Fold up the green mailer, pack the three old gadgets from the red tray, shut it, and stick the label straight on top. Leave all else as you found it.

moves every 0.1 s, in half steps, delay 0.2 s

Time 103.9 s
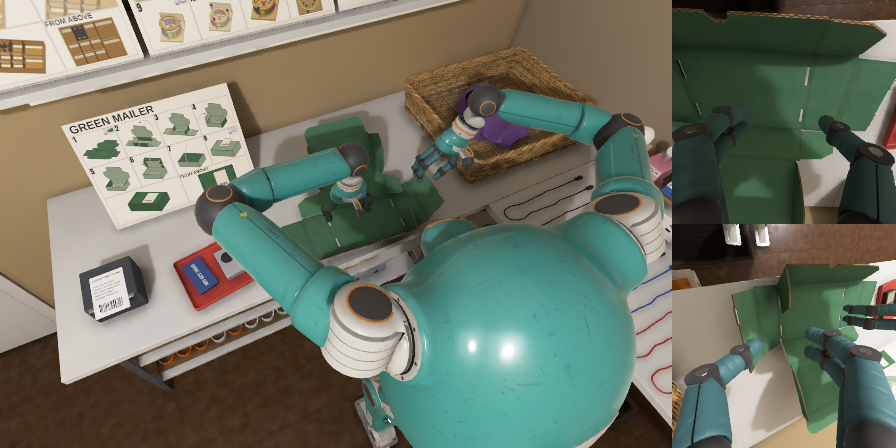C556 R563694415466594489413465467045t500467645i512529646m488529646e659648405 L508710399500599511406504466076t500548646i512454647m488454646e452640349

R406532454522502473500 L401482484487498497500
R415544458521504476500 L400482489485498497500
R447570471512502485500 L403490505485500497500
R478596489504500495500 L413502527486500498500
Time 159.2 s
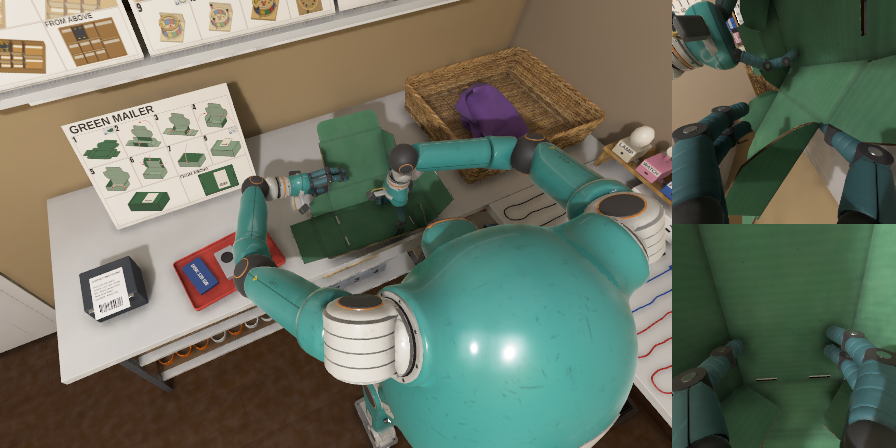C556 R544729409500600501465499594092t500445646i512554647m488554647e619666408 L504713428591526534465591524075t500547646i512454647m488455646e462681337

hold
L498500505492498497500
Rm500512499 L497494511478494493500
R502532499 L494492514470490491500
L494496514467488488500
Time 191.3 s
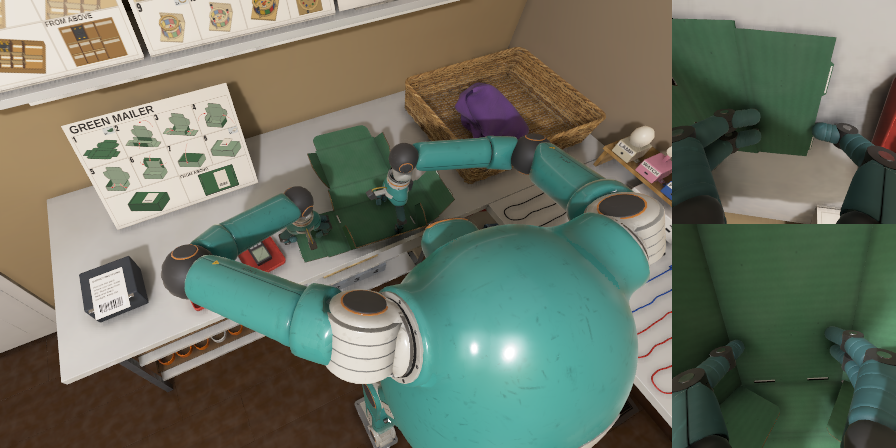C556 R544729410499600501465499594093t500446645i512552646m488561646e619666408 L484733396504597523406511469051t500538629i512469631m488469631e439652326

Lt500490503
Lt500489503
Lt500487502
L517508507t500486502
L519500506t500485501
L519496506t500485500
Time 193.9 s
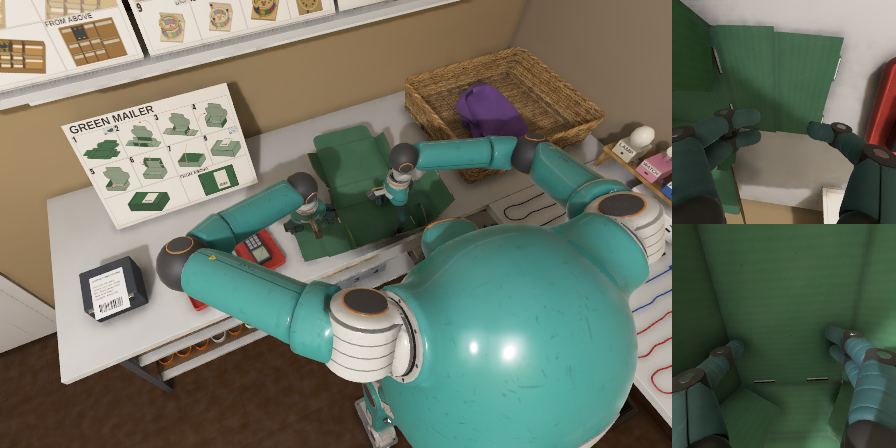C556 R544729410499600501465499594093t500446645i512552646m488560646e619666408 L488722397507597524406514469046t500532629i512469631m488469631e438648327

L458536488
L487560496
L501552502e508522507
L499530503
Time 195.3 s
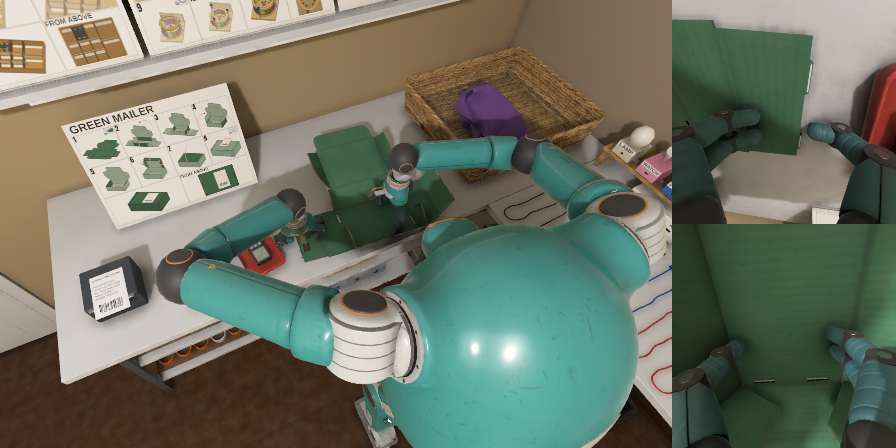C556 R544729410499600501465499594093t500446645i512553646m488561646e619666408 L480733395506597524405513470045t500532628i512469630m488469631e437651323

L525516509
L526516507t500500503
L527518509i500499501
L523518506t500495503
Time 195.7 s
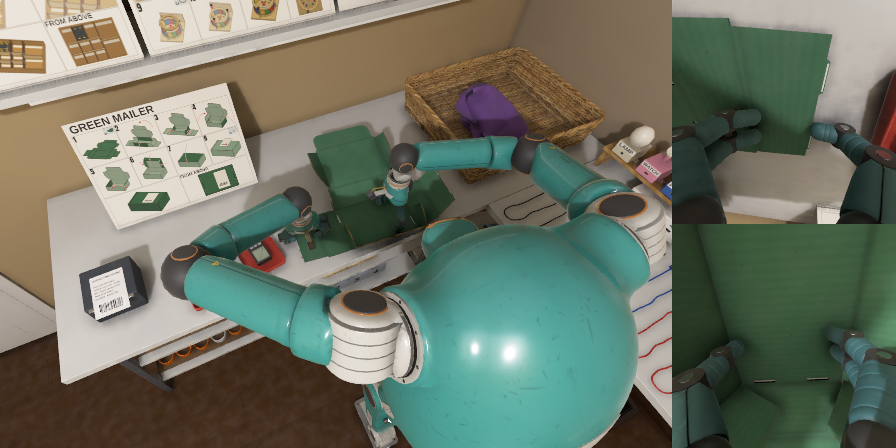C556 R544729410499600501465499594093t500446645i512553646m488561646e619666408 L483733396504597524405512470049t500536629i512470630m488469631e439652325

L521518505t500492503
Lt500490503
Lt500488503
Lt500487503i500499500
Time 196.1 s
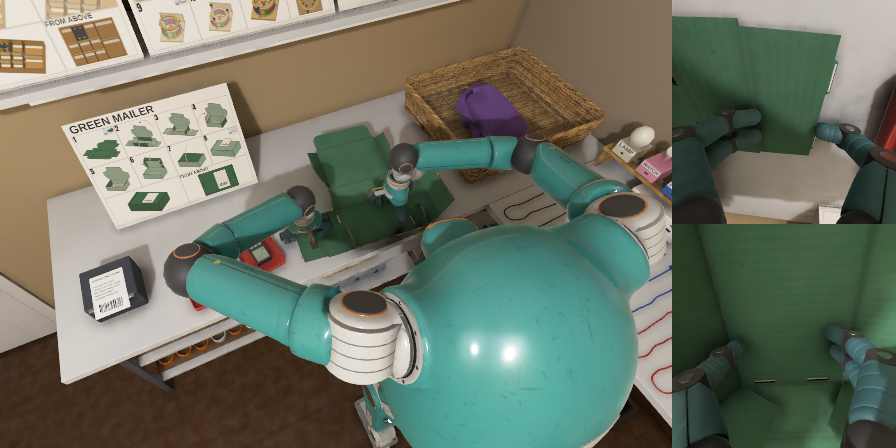C556 R544729410499600501465499594093t500446645i512553646m488561646e619666408 L484733396503597523405510469053t500539629i512469631m488469631e439653327

L519510506t500486503
L522500507t500485502
L522498507t500484501
L522498507t500482498
L522496509t500481497
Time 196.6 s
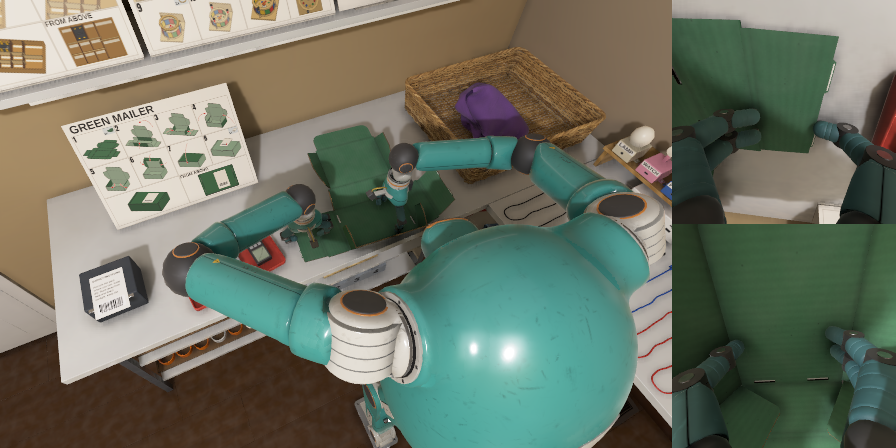C556 R544729410499600501465499594093t500446645i512553646m488561646e619666408 L484731396503597523406511469053t500539633i512469631m488469631e439652327

L522494509t500480495
L522490509t500479494
L523486510t500478492
L526484511t500478490
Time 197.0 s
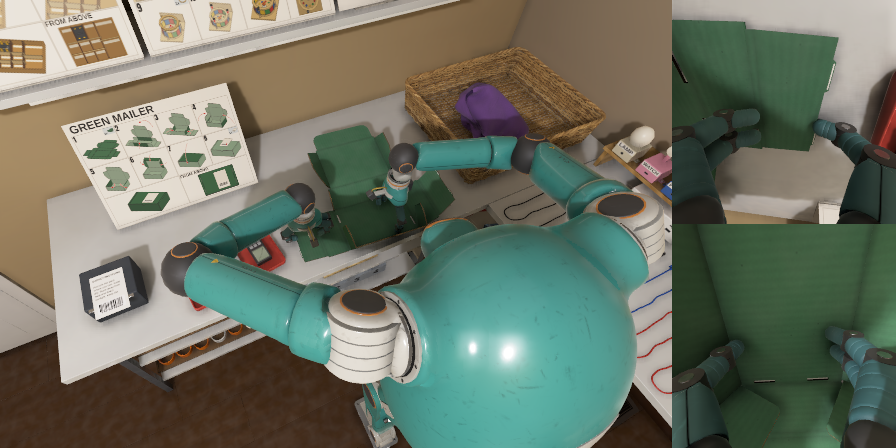C556 R544729410499600501465499594093t500446645i512553646m488561646e619666408 L484730396504597523406511469053t500539636i512469631m488469631e439652327

L527486509t500477490
L526492507t500478490
Lt500503499
Lt500513503
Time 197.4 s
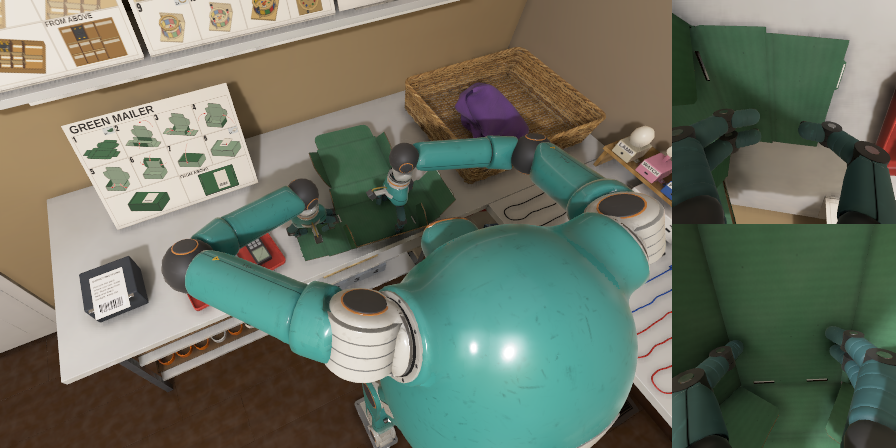C556 R544729410499600501465499594094t500445645i512553646m488560646e619666408 L488727397506597524405513470034t500520628i512469631m488469631e439651328

Lt500513503
L499500503t500508502
L499484503
L498470501
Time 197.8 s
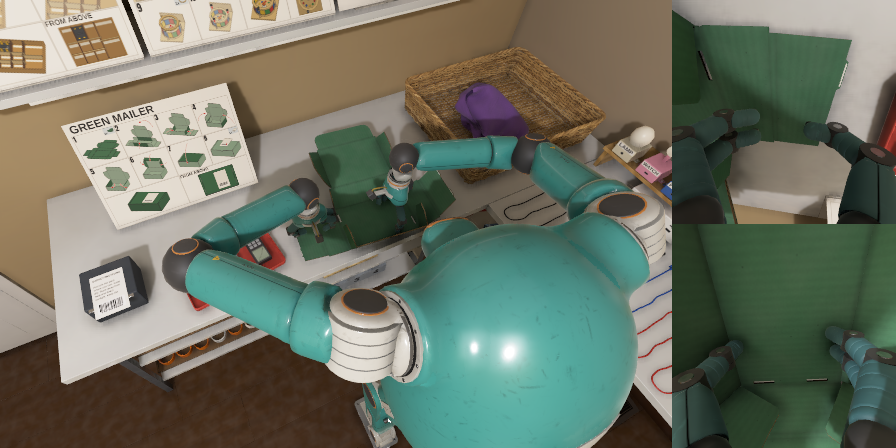C556 R544729410499600501465499594094t500445645i512553646m488560646e619666408 L488727397507597524406514470043t500529629i512469631m488469631e439651328

L498478501t500501500
hold
hold
hold
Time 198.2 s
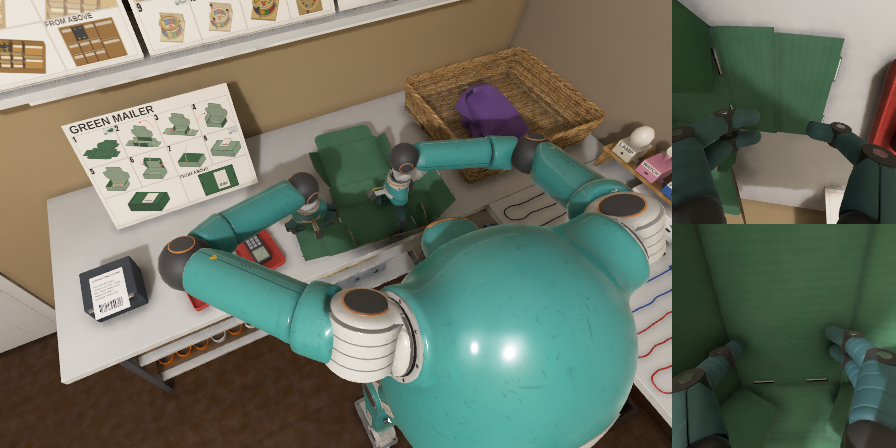C556 R544729410499600501465499594094t500445645i512553646m488560646e619666408 L488722397507597524406514470046t500532630i512469631m488469631e438648327

L469504493
L445510486
L460534489
L487558496
L498552501
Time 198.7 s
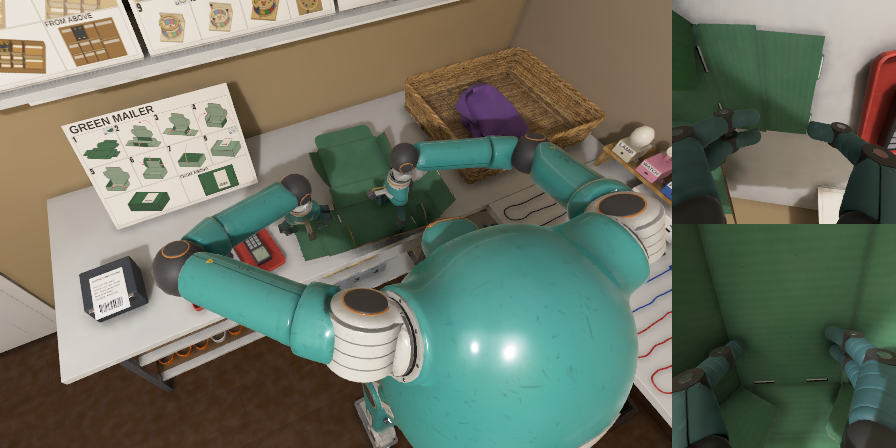C556 R544729410499600501465499594094t500445645i512553646m488560646e619666408 L482722395506597524405514470046t500532630i512469631m488469631e436647323

L499532503
L499520503e503504505
L498518501
L498514501
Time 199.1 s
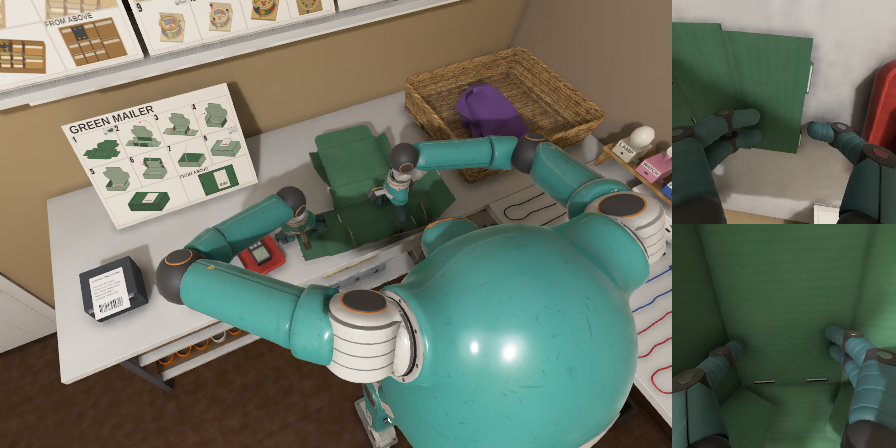C556 R544729410499600501465499594094t500445645i512553646m488560646e619666408 L481732395507597524406514470046t500532629i512469631m488469631e437652323

Li500501500
hold
L500512500t500502502
L501512502
L508514503t500502503
L516514505
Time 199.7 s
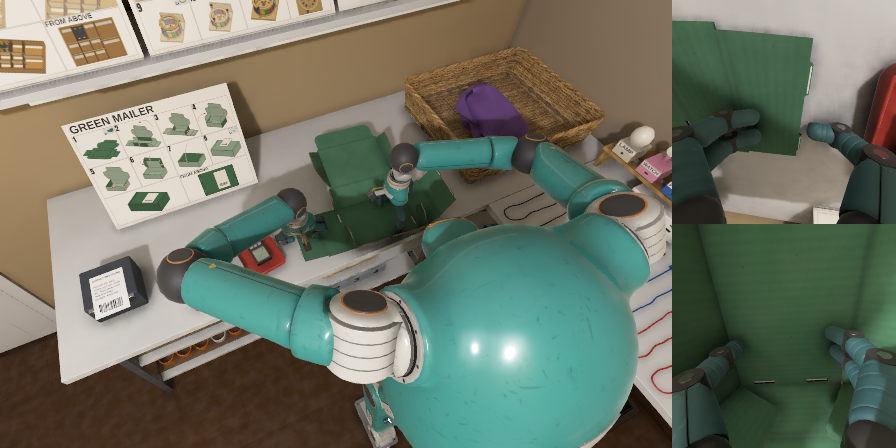C556 R544729410499600501465499594094t500446645i512553646m488561646e619666408 L481733395506597524405513470045t500531628i512468630m488469631e437652323

L522514509
L525516509t500500503
L524516508
L527518509t500498503i500499501
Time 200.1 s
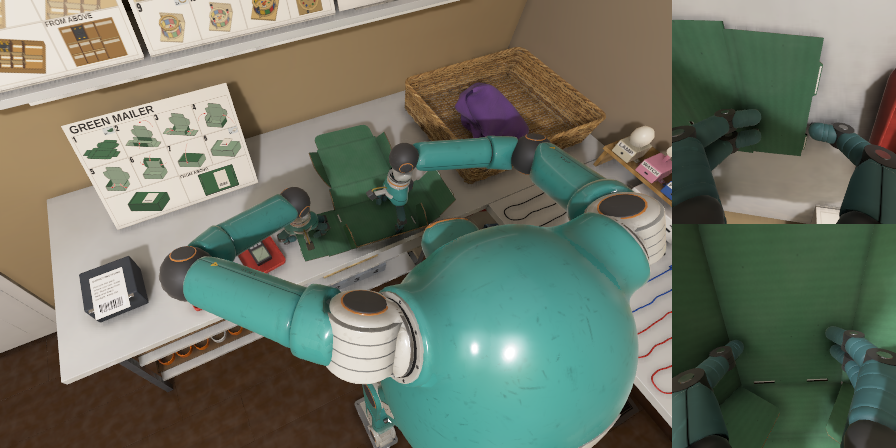C556 R544729410499600501465499594094t500446645i512553646m488561646e619666408 L483733396505597524405512470047t500533628i512470630m488469631e438652325

L524518508t500495503
Lt500492503
Lt500490503
Lt500488503
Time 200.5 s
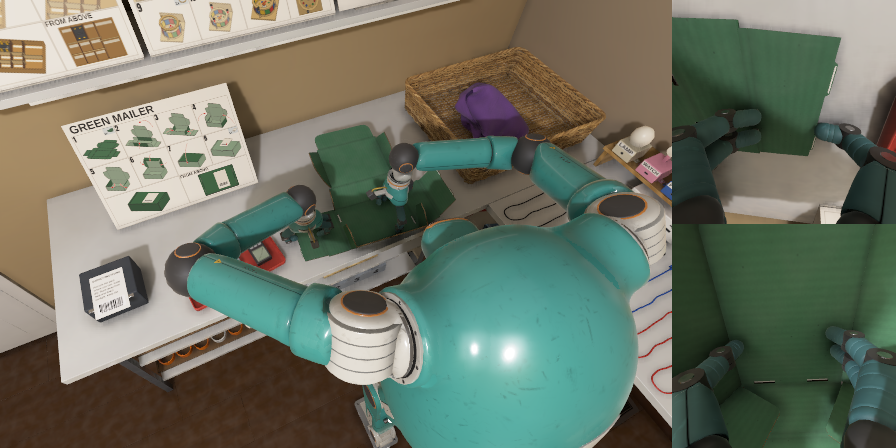C556 R544729410499600501465499594094t500446645i512553646m488561646e619666408 L485733397503597523405511469053t500539629i512470631m488469631e440653327

L518518504t500487503i500499501
L518510504t500486503
L519502506t500485502i500499500
L519498506t500484501
L520498508t500483499i500500499
